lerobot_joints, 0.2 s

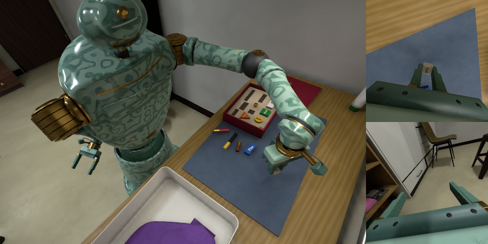R joints -34 -1 -29 39 46 121 149, -132 -323 497, 36 -89 -28, -93 -36 -4, 110. L joints 107 21 -87 69 -129 111 -19, 656 131 806, 1 0 -100, -51 -86 -1, 23. Torso joints 142. Base. Camera 657 -242 1367, -50 45 -74, 74 67 -9
{"right_j1.pos": -34.0, "right_j2.pos": -1.1, "right_j3.pos": -29.4, "right_j4.pos": 39.2, "right_j5.pos": 45.8, "right_j6.pos": 121.3, "right_j7.pos": 149.2, "right_grip.pos": 100, "left_j1.pos": 107.4, "left_j2.pos": 20.8, "left_j3.pos": -87.3, "left_j4.pos": 68.9, "left_j5.pos": -128.8, "left_j6.pos": 110.7, "left_j7.pos": -18.8, "left_grip.pos": 21, "t1.pos": 142.0, "forward.pos": 0.0, "left.pos": 0.0, "turn_left.pos": 0.0}

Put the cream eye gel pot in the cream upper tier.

{"right_j1.pos": -34.0, "right_j2.pos": -1.1, "right_j3.pos": -29.4, "right_j4.pos": 39.2, "right_j5.pos": 45.8, "right_j6.pos": 121.3, "right_j7.pos": 149.2, "right_grip.pos": 100, "left_j1.pos": 107.6, "left_j2.pos": 31.8, "left_j3.pos": -86.1, "left_j4.pos": 83.8, "left_j5.pos": -128.9, "left_j6.pos": 113.8, "left_j7.pos": -9.4, "left_grip.pos": 15, "t1.pos": 142.0, "forward.pos": 0.0, "left.pos": -0.1, "turn_left.pos": 0.0}
